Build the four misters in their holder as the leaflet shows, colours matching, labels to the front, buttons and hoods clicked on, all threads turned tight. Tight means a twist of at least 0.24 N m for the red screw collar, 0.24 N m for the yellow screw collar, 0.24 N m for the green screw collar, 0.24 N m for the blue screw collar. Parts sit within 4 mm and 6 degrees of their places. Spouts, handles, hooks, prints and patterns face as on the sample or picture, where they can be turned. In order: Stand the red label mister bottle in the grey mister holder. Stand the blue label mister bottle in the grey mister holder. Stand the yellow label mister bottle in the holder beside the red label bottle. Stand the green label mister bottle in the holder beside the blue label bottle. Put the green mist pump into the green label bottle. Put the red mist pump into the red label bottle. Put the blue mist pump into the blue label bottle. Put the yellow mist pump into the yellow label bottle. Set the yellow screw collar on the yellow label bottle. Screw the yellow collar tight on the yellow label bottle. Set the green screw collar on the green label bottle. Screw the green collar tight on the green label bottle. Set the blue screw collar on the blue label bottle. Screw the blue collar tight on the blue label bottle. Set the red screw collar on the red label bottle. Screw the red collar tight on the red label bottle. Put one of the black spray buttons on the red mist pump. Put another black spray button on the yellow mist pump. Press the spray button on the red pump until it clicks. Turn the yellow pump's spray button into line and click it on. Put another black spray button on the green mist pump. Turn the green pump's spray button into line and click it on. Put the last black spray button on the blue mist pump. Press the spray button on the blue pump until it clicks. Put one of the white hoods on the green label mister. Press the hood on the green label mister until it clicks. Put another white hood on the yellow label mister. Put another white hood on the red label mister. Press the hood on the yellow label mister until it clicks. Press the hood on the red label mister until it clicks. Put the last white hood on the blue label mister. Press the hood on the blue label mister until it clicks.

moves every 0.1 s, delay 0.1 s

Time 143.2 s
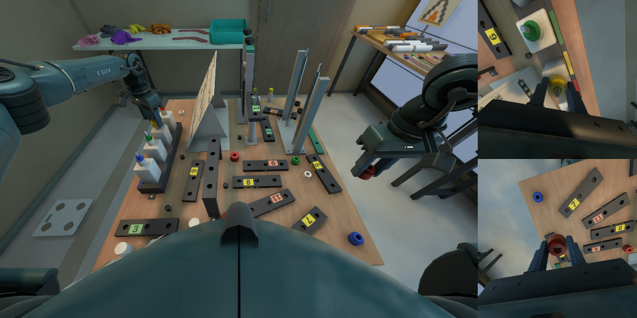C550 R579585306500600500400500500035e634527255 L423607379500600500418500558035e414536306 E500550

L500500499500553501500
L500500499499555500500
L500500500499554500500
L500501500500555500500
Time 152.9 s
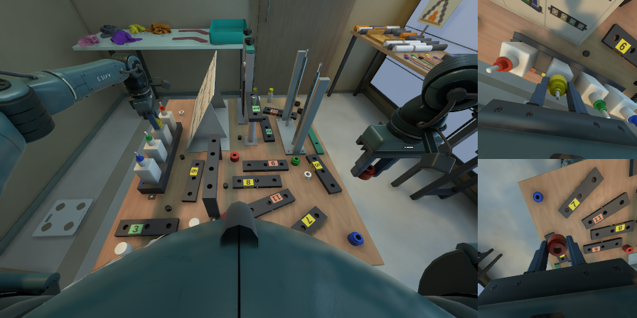C550 R579585306500600500400500500035e634527255 L423608379501600501526501403039e412541305 E500550

hold
L500499500
L500493499
L499485499
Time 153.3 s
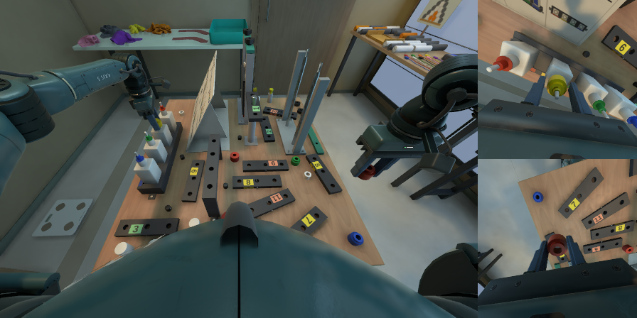C550 R579585306500600500400500500035e634527255 L423607379502600501527501404046e412541305 E500550

L499471500
L500458500500501500500
L501449496500503500500
L501447489500508501500e490471491
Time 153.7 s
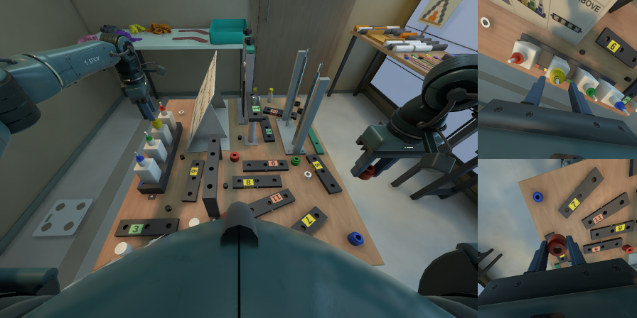C550 R579585306500600500400500500035e634527255 L423594379502600502526501403046e411535304 E500550

L502456474500518501500e475472480
L503468460500529501500
L503486450500536501500
L503499445501540501500
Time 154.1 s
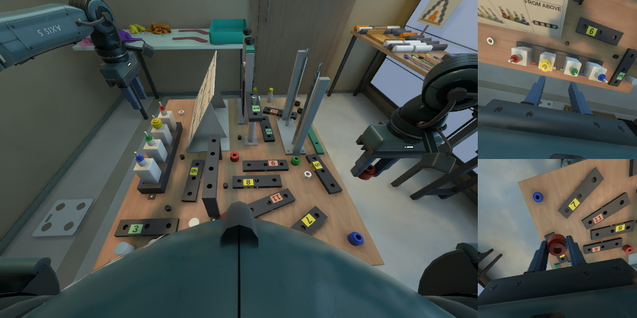C550 R579585306500600500400500500035e634527255 L424577367501600502495502400046e401525297 E500550

L504507444500541501500
L504509444500541501500
L505510444499542501500
L504510443498542500500
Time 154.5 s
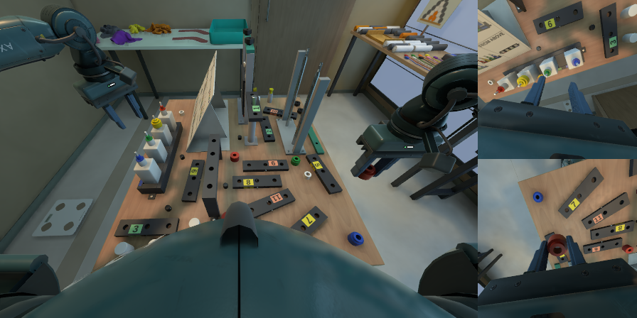C550 R579585306500600500400500500035e634527255 L426579343501600503440502420046e385526281 E500550

L504510444498541500500e479507466
L504510445499541501500
L505510447500539501500
L504510452500536500500
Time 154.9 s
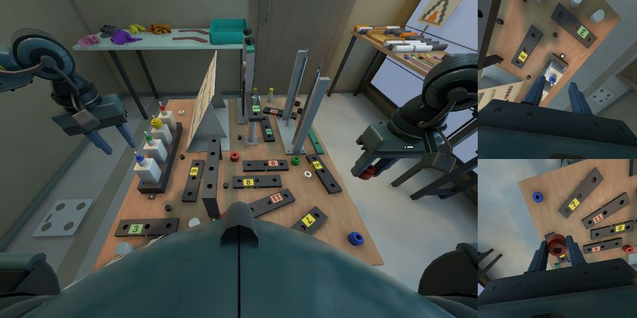C550 R579585306500600500400500500035e634527255 L428583320501600501406501467046e376529267 E500550

L503508465499527501500
L502505478499517501500
L501502490499508501500
hold
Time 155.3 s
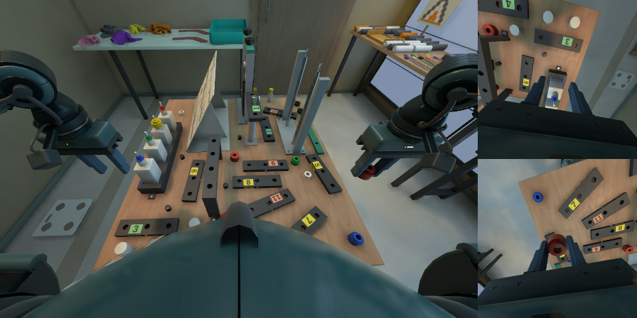C550 R579585306500600500400500500035e634527255 L429585307500600501400500500046e372533258 E500550

hold
L500500500
hold
B499496496
B498490489
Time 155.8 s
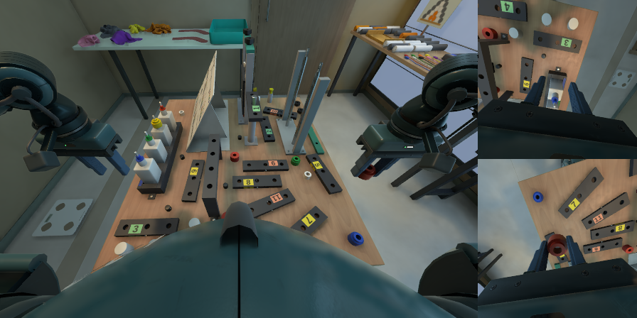C550 R579585306500600500400500500035e634527255 L429585306500600500400500501046e372533257 E500550

B497482481
B496476475
B494471470
B493467466
